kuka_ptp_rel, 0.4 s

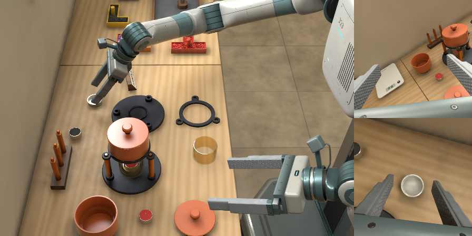R joints 54 30 -47 86 -146 80 38, 816 -249 53, 57 -1 -82, -1 -100 0, 74. L joints 13 52 25 142 -109 77 0, 530 354 328, 85 -39 -37, -49 -84 -24, 128. Torso joints 738. Base. Camera 713 888 1122, -10 -67 -73, -99 14 1

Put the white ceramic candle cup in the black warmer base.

R: PTP_REL {A1 -0.16, A2 -0.38, A3 -0.17, A4 -0.95, A5 -0.43, A6 -0.51, A7 0.19}
L: PTP_REL {A1 0.03, A2 0.00, A3 -0.06, A4 -0.03, A5 -0.02, A6 -0.01, A7 0.00}
